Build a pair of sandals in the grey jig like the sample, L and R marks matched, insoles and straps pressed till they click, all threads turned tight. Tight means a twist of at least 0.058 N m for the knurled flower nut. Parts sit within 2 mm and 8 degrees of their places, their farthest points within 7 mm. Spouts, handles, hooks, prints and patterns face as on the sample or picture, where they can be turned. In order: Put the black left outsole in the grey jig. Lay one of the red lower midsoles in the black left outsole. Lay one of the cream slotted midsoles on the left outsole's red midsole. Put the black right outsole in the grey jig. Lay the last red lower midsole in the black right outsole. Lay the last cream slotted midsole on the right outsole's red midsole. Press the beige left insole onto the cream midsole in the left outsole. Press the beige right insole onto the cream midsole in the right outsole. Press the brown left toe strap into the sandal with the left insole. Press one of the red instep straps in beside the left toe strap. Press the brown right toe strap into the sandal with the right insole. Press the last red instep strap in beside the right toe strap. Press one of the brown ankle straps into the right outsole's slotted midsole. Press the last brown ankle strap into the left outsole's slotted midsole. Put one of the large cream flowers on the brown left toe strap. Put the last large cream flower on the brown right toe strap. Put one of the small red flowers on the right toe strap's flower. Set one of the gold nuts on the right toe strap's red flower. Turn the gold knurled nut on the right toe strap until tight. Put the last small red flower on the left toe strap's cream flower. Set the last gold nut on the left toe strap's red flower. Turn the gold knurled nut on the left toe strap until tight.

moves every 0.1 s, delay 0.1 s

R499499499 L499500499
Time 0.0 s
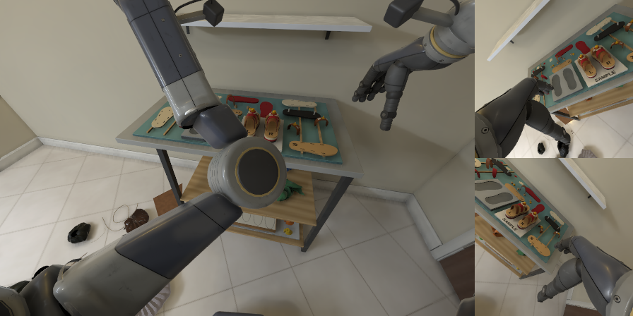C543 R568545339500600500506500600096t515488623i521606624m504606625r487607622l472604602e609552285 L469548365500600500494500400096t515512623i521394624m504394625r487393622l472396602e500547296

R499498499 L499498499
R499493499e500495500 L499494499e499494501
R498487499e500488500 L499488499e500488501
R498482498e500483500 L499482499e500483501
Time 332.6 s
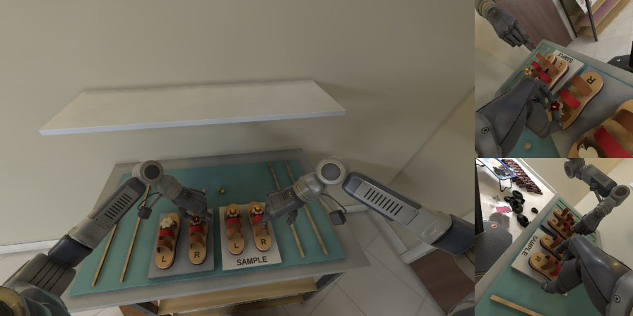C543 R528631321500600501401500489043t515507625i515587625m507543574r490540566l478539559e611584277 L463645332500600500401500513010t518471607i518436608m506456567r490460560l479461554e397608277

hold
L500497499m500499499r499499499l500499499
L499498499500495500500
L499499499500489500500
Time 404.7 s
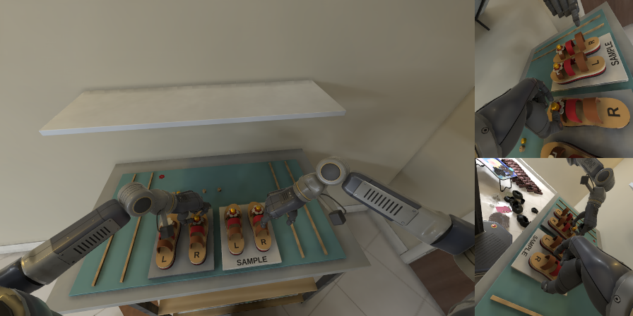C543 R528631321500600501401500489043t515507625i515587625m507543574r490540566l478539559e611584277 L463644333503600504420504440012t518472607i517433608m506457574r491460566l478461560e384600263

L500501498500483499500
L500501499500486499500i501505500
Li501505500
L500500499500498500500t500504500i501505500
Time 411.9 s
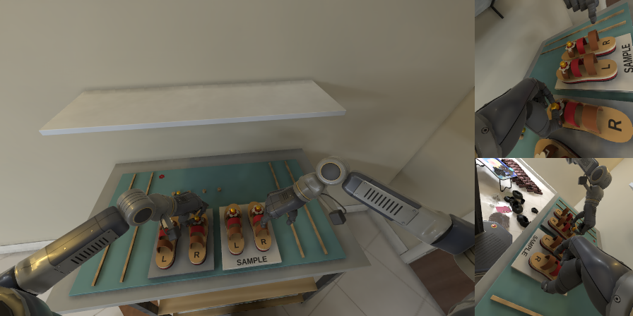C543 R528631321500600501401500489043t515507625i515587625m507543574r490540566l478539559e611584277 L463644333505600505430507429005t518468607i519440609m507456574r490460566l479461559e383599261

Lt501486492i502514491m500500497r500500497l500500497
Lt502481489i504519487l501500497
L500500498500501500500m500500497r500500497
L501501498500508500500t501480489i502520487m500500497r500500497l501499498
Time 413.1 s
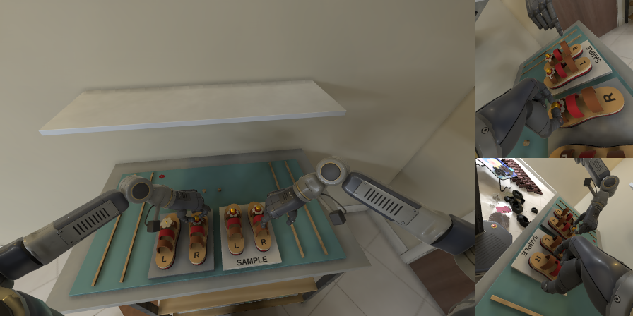C543 R528631321500600501401500489043t515507625i515587625m507543574r490540566l478539559e611584277 L464644333506600501405506470003t521466606i518441608m507456564r490459557l479459552e382592270

L501502497500519500500
L501501497500519500500e507498517
L501501497500520500500r500498499
L501501497500520500500
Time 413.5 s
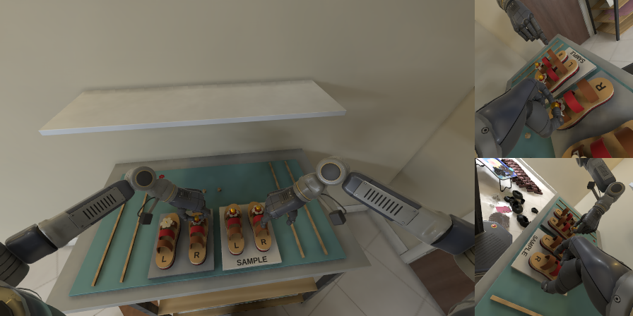C543 R528631321500600501401500489043t515507625i515587625m507543574r490540566l478539559e611584276 L464644333506600500400506497003t522466606i518441608m507455562r490459557l478459551e384592276

L501501498500520500500
L501501498500520499500e510496519
L501501497500520499500
L501501497500520500500
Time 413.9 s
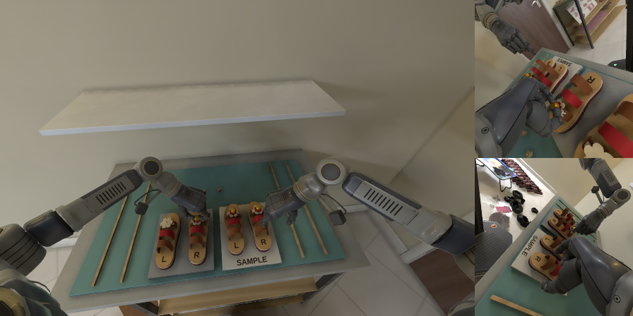C543 R528631321500600501401500489043t515507625i515587625m507543574r490540566l478539559e611584276 L464644333507600498403507525003t522466606i518441608m507455562r490457556l478459551e388591283

L501501497500520500500
L501501497500520500500t495481488i505521484
L500501497500519500500
L500501497500512500500e508495512
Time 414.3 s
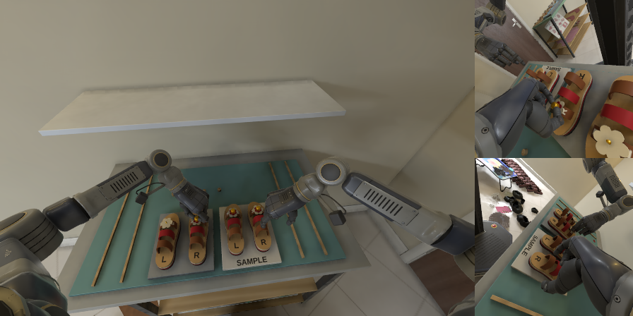C543 R528631321500600501401500489043t515507625i515587625m507543574r490540566l478539559e611584276 L464644333506600496414507550003t523466606i518441608m507455562r490457556l478459551e393589291

hold
hold
L500500498t496486492i504517489
L500498498t498495498i501506497
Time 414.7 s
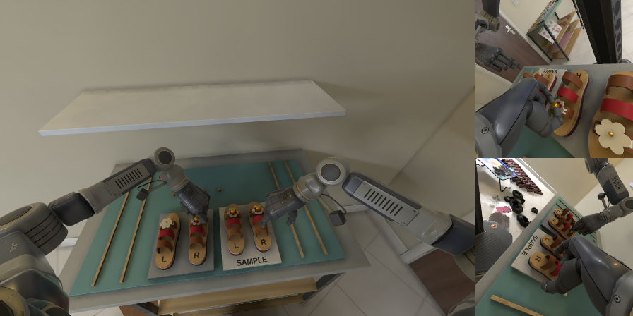C543 R528631321500600501401500489043t515507625i515587625m507543574r490540566l478539559e611584276 L464644333505600496417507555003t523466606i518441608m507455562r490457556l478459551e394588294

Lt500501500i500499500
Lt500502500i500498500
L500499498t500503500i500497500
Lt500505501i500496499
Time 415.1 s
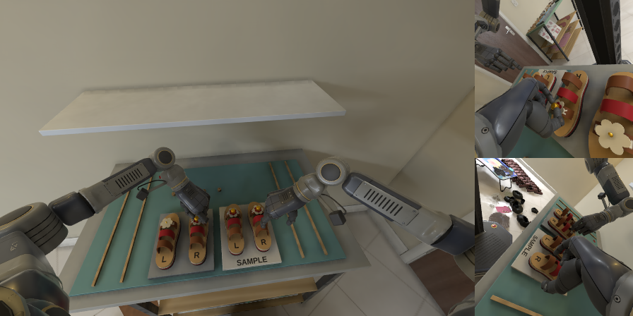C543 R528631321500600501401500489043t515507625i515587625m507543574r490540566l478539559e611584276 L464644332505600496417507556006t523468606i518439609m507455562r490457556l478459551e395587294

Lt497506501i499494499m500501505r500502504l500500503
Lt496503499m500502507r500501504l500501503
Lt496501499m500501508r500502507l501502506
Lt497498499i500501500m500500506
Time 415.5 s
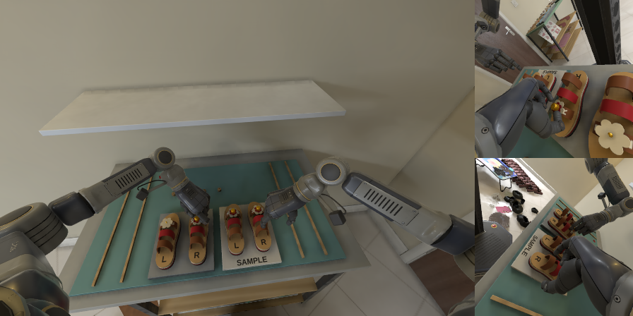C543 R528631321500600501401500489043t515507625i515587625m507543574r490540566l478539559e611584276 L464644332505600496418507556014t520473606i517433608m507457568r490459560l478459554e395588294

L500499499501497500500m499500504r500501505l500500503
L499499499501494501500m499500503r500500502l500500502
L499499499500489501500r500500502
L500500499500485502500m500500501
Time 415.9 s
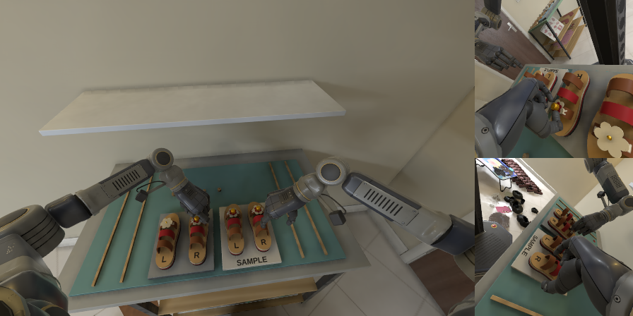C543 R528631321500600501401500489043t515507625i515587625m507543574r490540566l478539559e611584276 L464644332505600497414506551011t517472606i517434608m506457574r490460565l478460558e393588292

L500500500500484502500l500500501
L500499499501484502500e490498489
L499499499501483502500
L499499499501483501500
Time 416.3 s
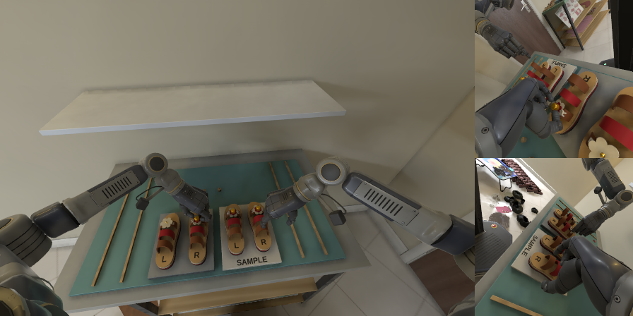C543 R528631321500600500401500489043t515507625i515587625m507543574r490540566l478539559e611584276 L464644332502600498404503529011t517471606i517434608m506457574r490460566l478461559e390588287

L500499500501483501500
L500500499501484501500
L500500499501485501500
L500500499501486501500e494497492
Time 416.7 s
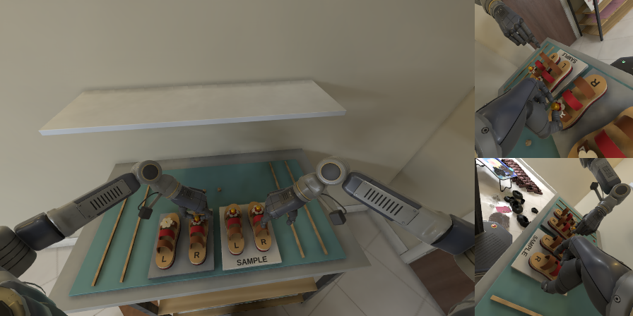C543 R528631321500600501401500489043t515507625i515587625m507543574r490540566l478539559e611584277 L464644333501600499400501504011t517471606i517434608m506457574r490460566l478461559e386589282

L500500499500490501500
L499501499500495501500
hold
hold
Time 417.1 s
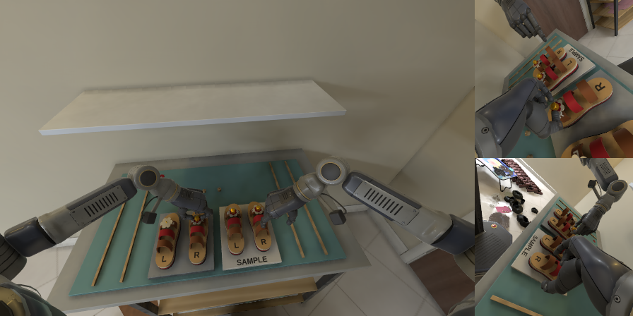C543 R528631321500600500401500489043t515507625i515587625m507543574r490540566l478539559e611584277 L464644333500600500400500491011t517471606i517434608m506457574r490460566l478461559e384588279

hold
Lt500496500i500505500
hold
Lt500496500i501505500
Li501505500
Lt500502501i501505500
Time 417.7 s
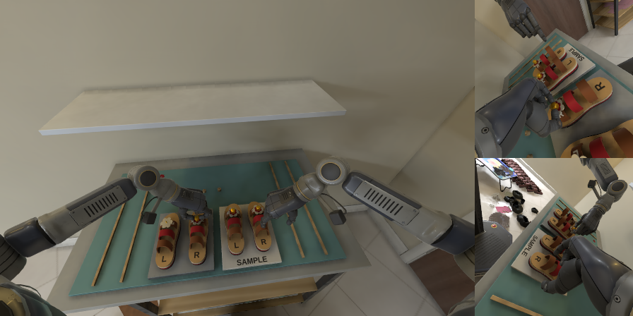C543 R528631321500600501401500489043t515507625i515587625m507543574r490540566l478539559e611584277 L464644333500600500400500492005t517468606i518438608m506457574r490460566l478461559e384588279

Lt500500499i500503498r500500499
Lt501495497i501505496m500500497r500500497l501500498
Lt501491495i501507495
Lt501492496m500500497r500500497l501500497
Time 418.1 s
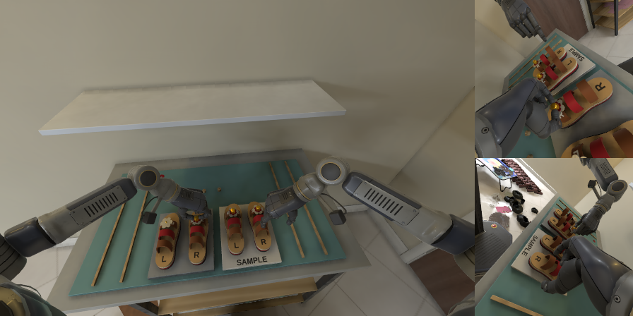C543 R528631321500600501401500489043t515507625i515587625m507543574r490540566l478539559e611584277 L464644333500600500400500492004t517468606i518441608m506457573r490460565l479461559e384588279

Lt501491497i501509496m500500497r500500497
Li502509496m500500497r500500497l500500498
Lm500500497r500500497l500500498
Lm500500497r500500497l500499498
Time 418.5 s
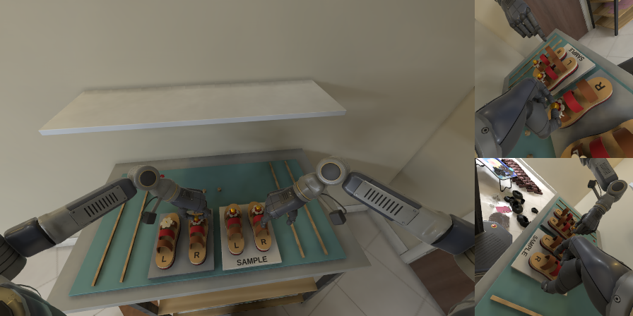C543 R528631321500600501401500489043t515507625i515587625m507543574r490540566l478539559e611584277 L464644333500600500400500492003t517467606i518441608m506457569r490460561l479460556e384588279

hold
Lm500500497r500499498l500499498
hold
hold
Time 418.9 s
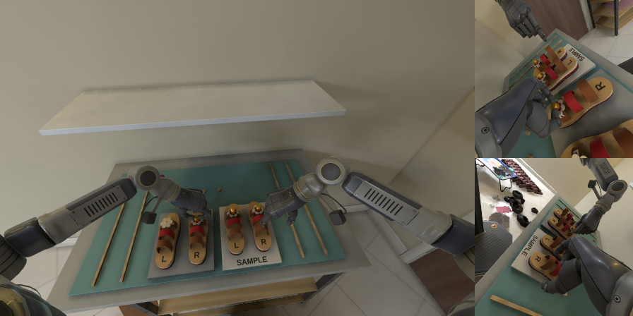C543 R528631321500600500401500489043t515507625i515587625m507543574r490540566l478539559e611584276 L464644333500600500400500492003t517467606i519441608m506457565r491459558l479459553e384588279

Lm500499498r499499499l500499498
hold
hold
Lm500499500r500499499
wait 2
Lt501494497i501504497m500501501r500501501l500500501
Lt500502500i500496500m500501502r500501502l500501502
Li500495500m500501503r500501503
Lt501502500r500500503l501501502
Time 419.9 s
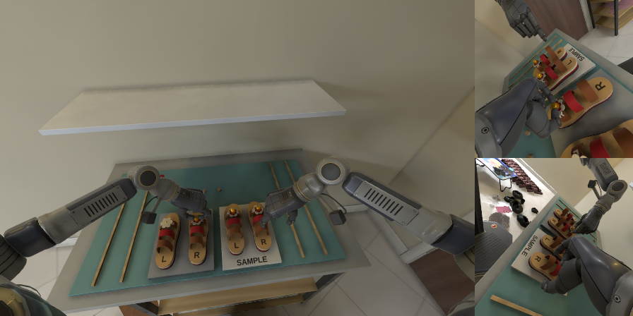C543 R528631321500600500401500489043t515507625i515587625m507543574r490540566l478539559e611584276 L464644333500600500400500492004t517467606i519440608m506456564r490459557l478458552e384588279

Lt501501500i499498500m500500502
Li499500500m500500502r500500502l501500502
Lt501500500i499501500l500500501
Lt501496499i500505499l500500501
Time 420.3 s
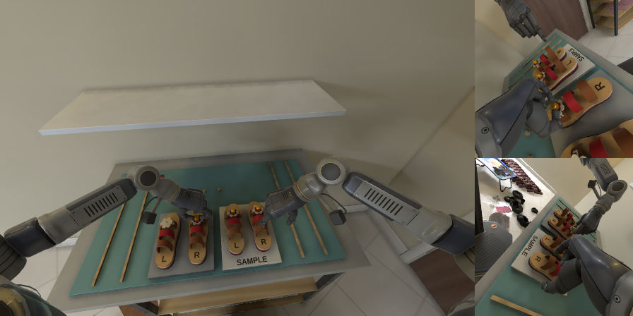C543 R528631321500600501401500489043t515507625i515587625m507543574r490540566l478539559e611584277 L464644333500600500400500492008t518469606i518436608m506456567r490459560l479459554e384588279

Lt501491497i502511497m500500501r500500501
Lt500488496i502513496
Lt498489496i502512495m500500501
Ll500500501
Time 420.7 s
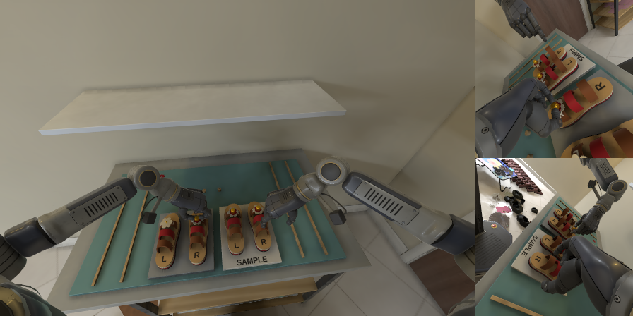C543 R528631321500600501401500489043t515507625i515587625m507543574r490540566l478539559e611584277 L464644333500600500400500492003t519467606i518441608m506456568r490459562l478459555e384588279

Lt498488495r500500501
Lt499488494i503512494
Lt499488494m500500501
L500500499500500500500t499487494
Lt498487494i499513493
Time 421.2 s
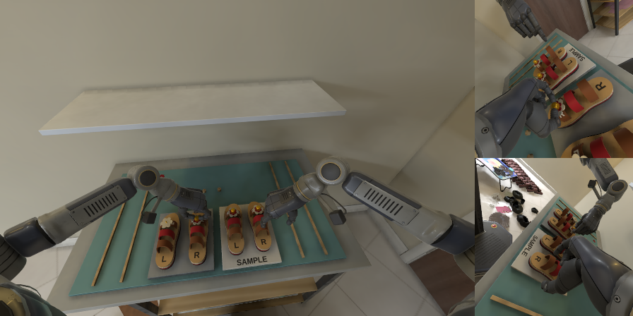C543 R528631321500600500401500489043t515507625i515587625m507543574r490540566l478539559e611584276 L464644333500600500400500491002t516466607i522440609m506456569r490459562l478460556e384588279

Lt498486494
Li498513493
Lt500490496i499510495
L500500498t498496498i502505498
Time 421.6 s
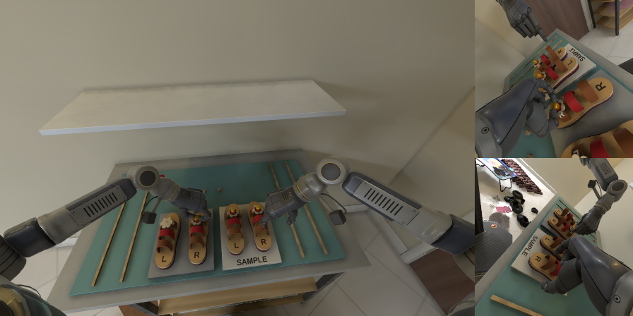C543 R528631321500600501401500489043t515507625i515587625m507543574r490540566l478539559e611584277 L464644333500600500400500491000t512464607i524441609m506456569r490459562l478459556e384588279

Lt495501499i505500499
L500500498t495502499i504498499
Lt500503500i500496500
Lt505504500i495495500
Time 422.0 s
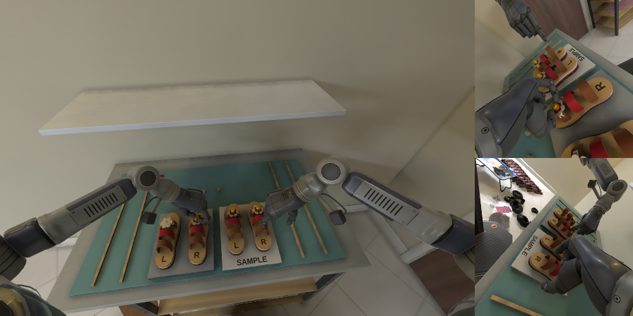C543 R528631321500600501401500489043t515507625i515587625m507543574r490540566l478539559e611584277 L464644333500600500400500491000t507464606i529442608m506456569r490459562l478459556e384588279

Lt509504500i492496500
Lt501500500i499500500
Lt500500501i500499500m500500501
Lt504503500i495498500m500500505r500500502l500500502
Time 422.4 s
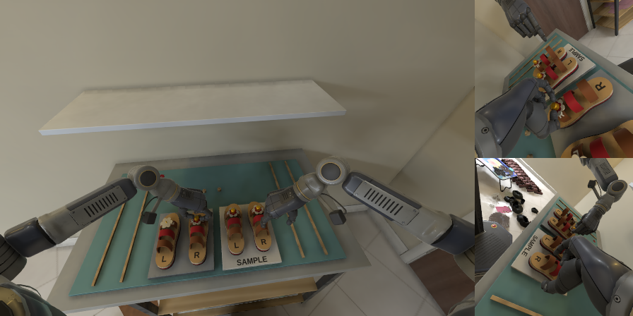C543 R528631321500600501401500489043t515507625i515587625m507543574r490540566l478539559e611584277 L464644333500600500400500491007t514468606i523437608m506456569r490459562l478459556e384588279

hold
Lt504504500i495498500r500500502
L500499499i498498500r500500502
L500498499l501501501
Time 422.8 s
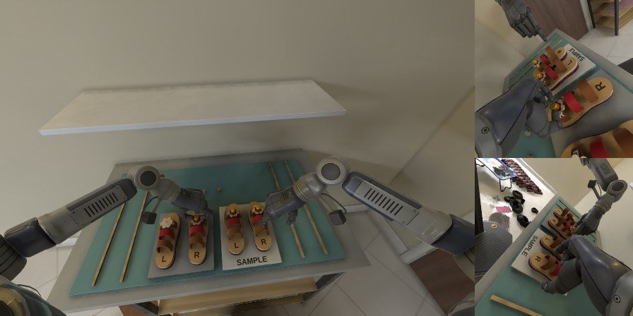C543 R528631321500600501401500489043t515507625i515587625m507543574r490540566l478539559e611584277 L464644333500600500400500491011t517471606i518435608m506456574r490459564l478460558e384588279

Lr500501501
hold
Ll500501501
hold
L500499499
L500495499
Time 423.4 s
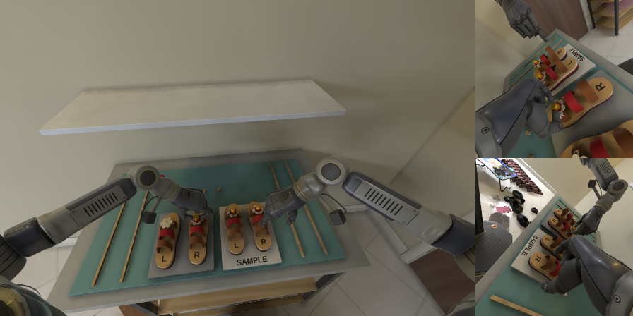C543 R528631321500600501401500489043t515507625i515587625m507543574r490540566l478539559e611584277 L464644333500600500400500491013t517473607i517433608m506456574r490460566l478461560e384588279

L499490500500499500500t499504500i499496500
L495484505500496500500
L491480510500493500500
L485481516500490500500
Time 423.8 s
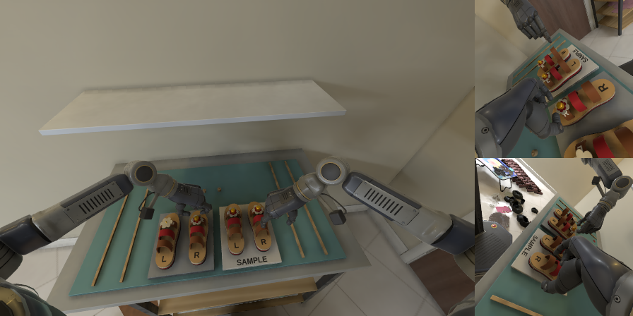C543 R528631321500600501401500489043t515507625i515587625m507543574r490540566l478539559e611584277 L462639335500600500401500487018t517476607i517430608m506456574r490460566l478461560e383586279

L480486521500486500500e495489498
L477495526500483500500
L475504528500482500500
L474509529501482500500
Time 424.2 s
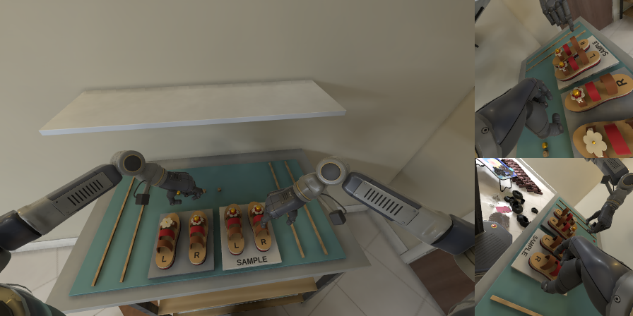C543 R528631321500600501401500489043t515507625i515587625m507543574r490540566l478539559e611584277 L453635345500600500406500466019t517476607i517429608m506456574r490460566l478461560e381582278

L474511529501482500500
L474511529500482500500e502500504
L475511529500482501500
L475511529501482501500
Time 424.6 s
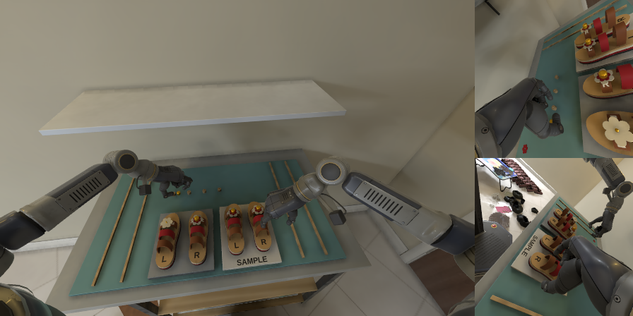C543 R528631321500600501401500489043t515507625i515587625m507543574r490540566l478539559e611584277 L442640358500600499419500442019t517476607i517429608m506456574r490460566l478461560e382584278

L475512529501482500500
L474511529501482500500
L474510529500481501500
L475510529500481500500e507497514
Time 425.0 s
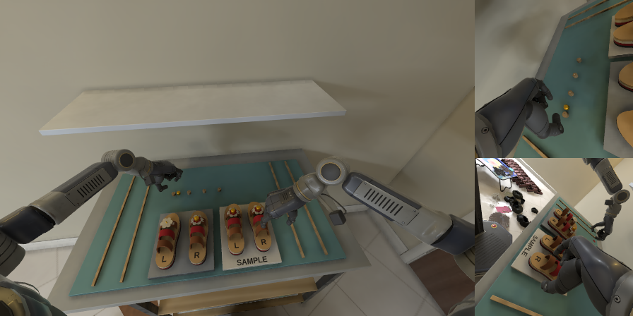C543 R528631321500600501401500489043t515507625i515587625m507543574r490540566l478539559e611584276 L431645371500600500437500422019t517476607i517429608m506456574r490460566l478461560e384585280

L475510529501482500500
L474510529501482501500
L475510529501482501500
L476510528501482500500
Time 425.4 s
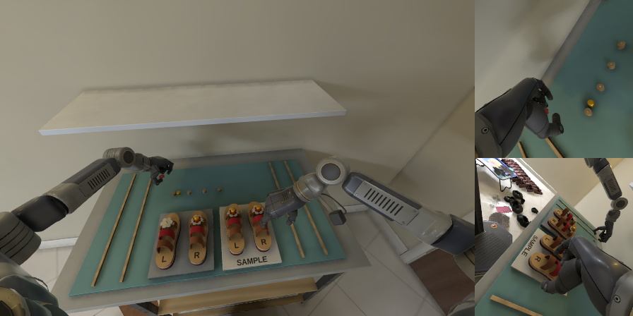C543 R528631321500600501401500489043t515507625i515587625m507543574r490540566l478539559e611584276 L419650385500600499461499408019t517476607i517429608m506456574r490460566l478461560e387585287

L477511525500484500500
L482512520500487501500
L487511515501490501500
L493508508501494501500
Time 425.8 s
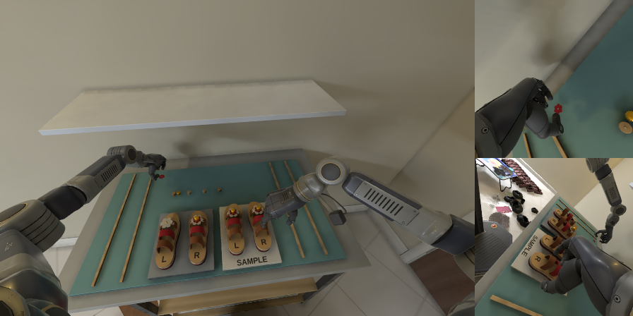C543 R528631321500600501401500489043t515507625i515587625m507543574r490540566l478539559e611584276 L411655395500600499483499402019t517476607i517429608m506456574r490460566l478461560e394586294

L497505503
hold
L500499499500500500500
hold
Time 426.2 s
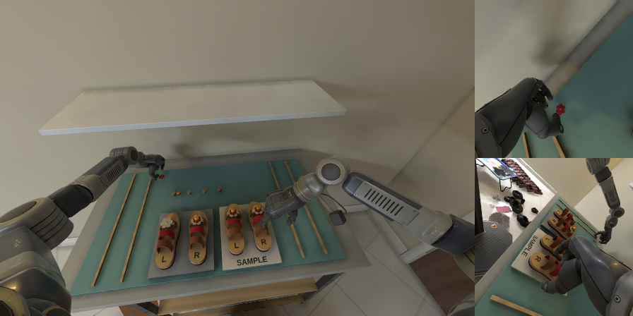C543 R528631321500600501401500489043t515507625i515587625m507543574r490540566l478539559e611584276 L409657397499600500486500401019t517476607i517429608m506456574r490460566l478461560e397587296

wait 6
L501499498
hold
hold
hold
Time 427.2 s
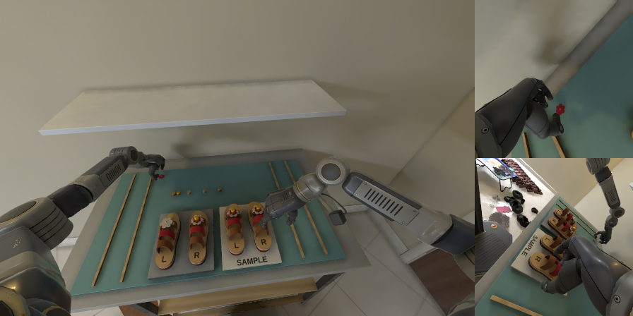C543 R528631321500600501401500489043t515507625i515587625m507543574r490540566l478539559e611584276 L409657397499600500486500401019t517476607i517429608m506456574r490460566l478461560e396587296

L501503499
L501507499
L501512498e506505503
L500514498501499499500t501496500i501505500e505504502
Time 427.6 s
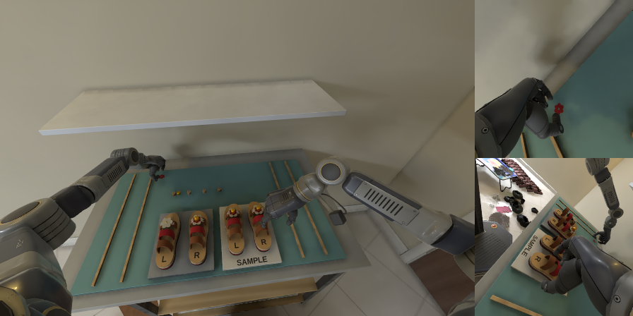C543 R528631321500600501401500489043t515507625i515587625m507543574r490540566l478539559e611584276 L409659397499600500486500401019t517476607i517429608m506456574r490460566l478461560e397587296

L500511498t501495500e505505502
L500505499i501506500
Li500506500
L501500498t500499500i500505500
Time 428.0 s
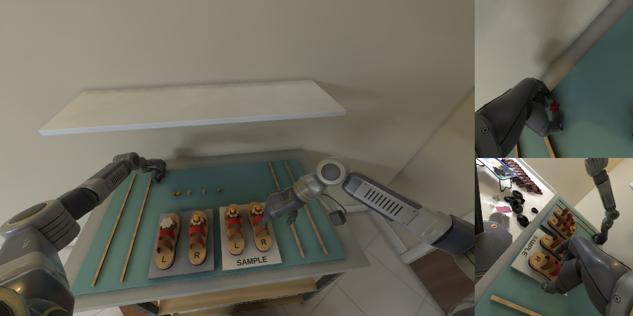C543 R528631321500600501401500489043t515507625i515587625m507543574r490540566l478539559e611584276 L409664397500600500487500401011t517472607i518435608m506456574r490460566l478461560e399589296

Lt499502499i500501499
Lt500499498i501503498m500500498r500500498l501499498
Lt500498498m500500497r500500497
Lt501496499i501504499m500500497r500500497l501500497
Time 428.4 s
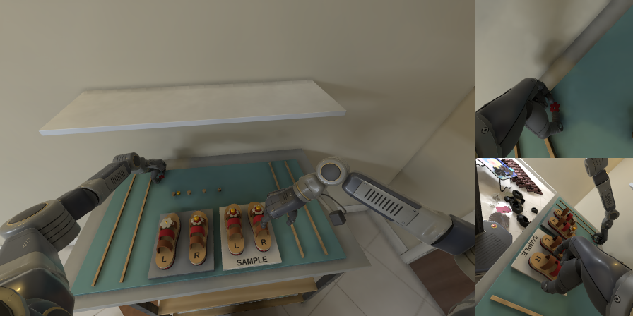C543 R528631321500600501401500489043t515507625i515587625m507543574r490540566l478539559e611584276 L409664397500600500487500401012t517473606i518437608m506456573r490460565l479461558e399589296

Li500504499m500500497r500500497l500500498
L500498499t500497499m500500497r500500497l500500498
L501496499m500500497r500500497l500500498
L502490496500502500500i501505498m500500497r500500497l500499498
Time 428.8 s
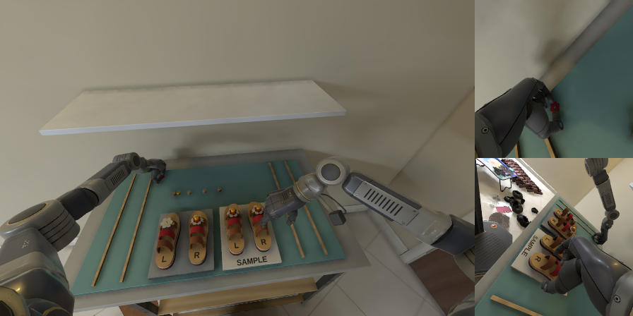C543 R528631321500600501401500489043t515507625i515587625m507543574r490540566l478539559e611584276 L409663397500600500487500401011t518472607i518436608m506456569r490460561l479461556e398589296

L503483491500504500500
L506479484500508500500m500500497r500499498l500499498
L510478476500512500500
L514480469500515500500
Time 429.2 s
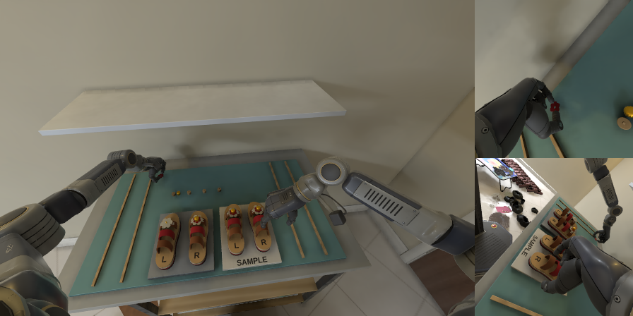C543 R528631321500600500401500489043t515507625i515587625m507543574r490540566l478539559e611584276 L411657392500600500478500402011t518472607i518436608m506456566r490460558l478459553e394587293

L516482464500517500500m500499499r499499499e481497476
L517484462500519500500e483497476
L517485462500519500500e486499477
L517485462500519500500e489501479
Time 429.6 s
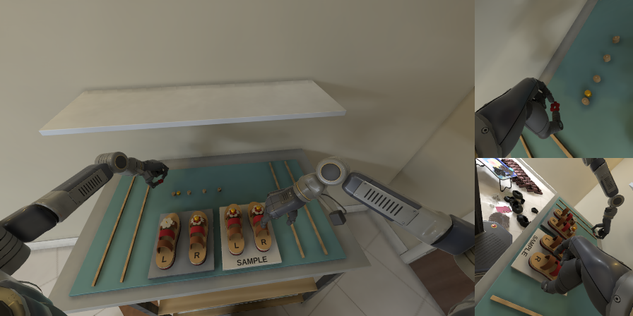C543 R528631321500600501401500489043t515507625i515587625m507543574r490540566l478539559e611584276 L418649377500600501454500411011t518472607i518436608m506455564r490459558l478459553e385586282

L517485462499519499500e490499480
L517485462499519499500e492499482
L517485463499520500500e493499483
L517485463500520500500e494498485
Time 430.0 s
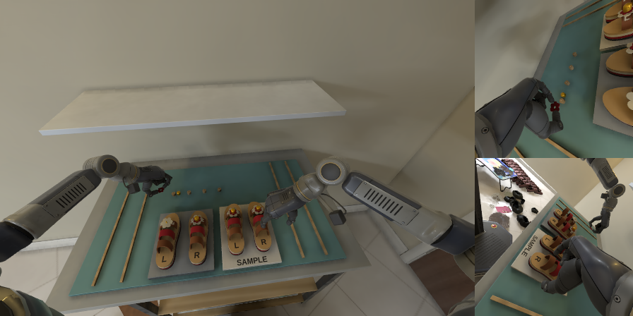C543 R528631321500600500401500489043t515507625i515587625m507543574r490540566l478539559e611584276 L425643361500600500431500428011t518472607i518436608m506455564r490459558l478459553e380586272

L517486462500519499500e494497485
L517486462499519499500
L517487462499519500500
L516493464499518500500
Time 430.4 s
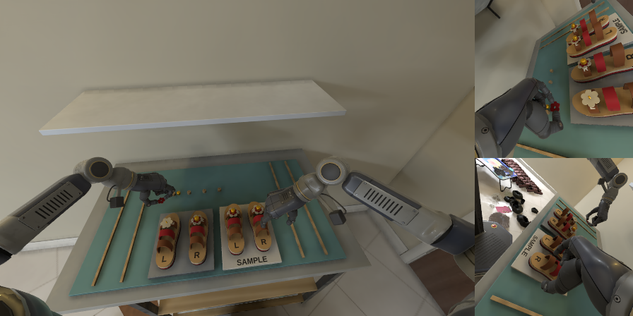C543 R528631321500600500401500489043t515507625i515587625m507543574r490540566l478539559e611584277 L432637345500600501413500451011t518472607i518436608m506455564r490459558l478459553e377584264

L515501466499517500500
L513508472500514499500e500504493
L509512480500510499500e501504495
L505511488500506500500e502505498
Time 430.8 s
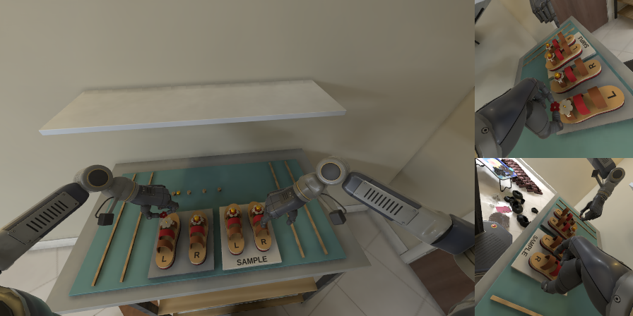C543 R528631321500600501401500489043t515507625i515587625m507543574r490540566l478539559e611584277 L438638332500600501404501472011t518472607i518436608m506455564r490459558l478459553e376586259

L502508494
L501504498499501500500
hold
L501499499500500500500
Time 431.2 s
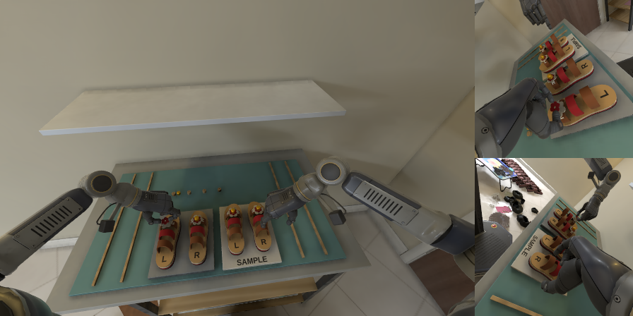C543 R528631321500600501401500489043t515507625i515587625m507543574r490540566l478539559e611584277 L439641330500600500403500476011t518472607i518436608m506455564r490459558l478459553e377588258

L500500499
L500500499
hold
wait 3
L501499499501501501500
